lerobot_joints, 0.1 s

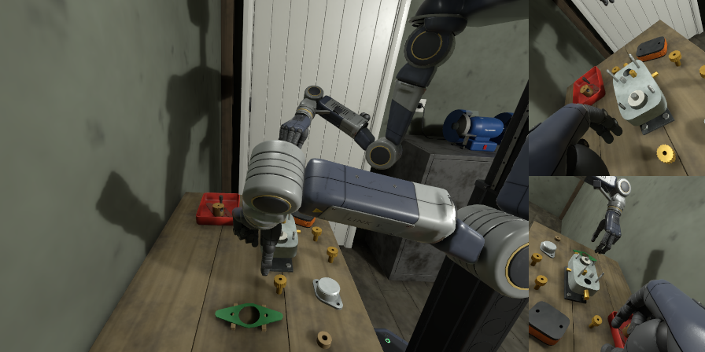R joints 40 12 0 100 59 -110 -77, 396 -257 172, 16 27 -95, 48 82 31, 10, tips 15 29 125, 15 65 125, 6 43 74, -10 40 66, -21 39 59. L joints 19 32 -21 72 48 -93 -76, 503 131 106, 0 -1 -100, -12 99 -1, 60, tips 15 -10 125, 24 -87 126, 6 -85 125, -10 -40 66, -21 -39 60. Torso joints 730. Base. Camera 534 518 430, -6 -92 -39, -100 4 6
{"right_j1.pos": 40.4, "right_j2.pos": 12.2, "right_j3.pos": -0.4, "right_j4.pos": 100.1, "right_j5.pos": 59.4, "right_j6.pos": -110.2, "right_j7.pos": -76.6, "right_grip.pos": 11, "right_thumb_x.pos": 15.1, "right_thumb_y.pos": 28.9, "right_thumb_z.pos": 124.6, "right_index_x.pos": 15.0, "right_index_y.pos": 65.3, "right_index_z.pos": 125.0, "right_middle_x.pos": 6.3, "right_middle_y.pos": 43.4, "right_middle_z.pos": 73.8, "right_ring_x.pos": -9.7, "right_ring_y.pos": 40.4, "right_ring_z.pos": 66.2, "right_little_x.pos": -21.1, "right_little_y.pos": 38.9, "right_little_z.pos": 59.4, "left_j1.pos": 18.6, "left_j2.pos": 31.6, "left_j3.pos": -21.4, "left_j4.pos": 71.7, "left_j5.pos": 48.2, "left_j6.pos": -93.4, "left_j7.pos": -76.3, "left_grip.pos": 63, "left_thumb_x.pos": 14.9, "left_thumb_y.pos": -10.3, "left_thumb_z.pos": 124.7, "left_index_x.pos": 23.9, "left_index_y.pos": -86.6, "left_index_z.pos": 125.7, "left_middle_x.pos": 6.0, "left_middle_y.pos": -84.6, "left_middle_z.pos": 125.4, "left_ring_x.pos": -9.8, "left_ring_y.pos": -40.0, "left_ring_z.pos": 66.2, "left_little_x.pos": -21.4, "left_little_y.pos": -39.1, "left_little_z.pos": 60.0, "t1.pos": 730.1, "forward.pos": 0.0, "left.pos": 0.0, "turn_left.pos": 0.0}

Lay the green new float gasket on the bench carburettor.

{"right_j1.pos": 40.5, "right_j2.pos": 12.2, "right_j3.pos": -0.3, "right_j4.pos": 100.1, "right_j5.pos": 59.5, "right_j6.pos": -110.3, "right_j7.pos": -76.6, "right_grip.pos": 11, "right_thumb_x.pos": 15.2, "right_thumb_y.pos": 27.9, "right_thumb_z.pos": 124.6, "right_index_x.pos": 14.8, "right_index_y.pos": 64.9, "right_index_z.pos": 124.9, "right_middle_x.pos": 6.2, "right_middle_y.pos": 43.5, "right_middle_z.pos": 74.0, "right_ring_x.pos": -9.7, "right_ring_y.pos": 40.4, "right_ring_z.pos": 66.3, "right_little_x.pos": -21.0, "right_little_y.pos": 38.2, "right_little_z.pos": 58.6, "left_j1.pos": 20.9, "left_j2.pos": 37.6, "left_j3.pos": -21.5, "left_j4.pos": 59.6, "left_j5.pos": 50.2, "left_j6.pos": -95.6, "left_j7.pos": -88.9, "left_grip.pos": 59, "left_thumb_x.pos": 14.9, "left_thumb_y.pos": -14.9, "left_thumb_z.pos": 124.7, "left_index_x.pos": 23.7, "left_index_y.pos": -86.4, "left_index_z.pos": 125.7, "left_middle_x.pos": 6.0, "left_middle_y.pos": -84.0, "left_middle_z.pos": 125.3, "left_ring_x.pos": -9.8, "left_ring_y.pos": -40.2, "left_ring_z.pos": 64.7, "left_little_x.pos": -21.4, "left_little_y.pos": -39.1, "left_little_z.pos": 58.5, "t1.pos": 730.1, "forward.pos": -0.1, "left.pos": -0.2, "turn_left.pos": 0.0}
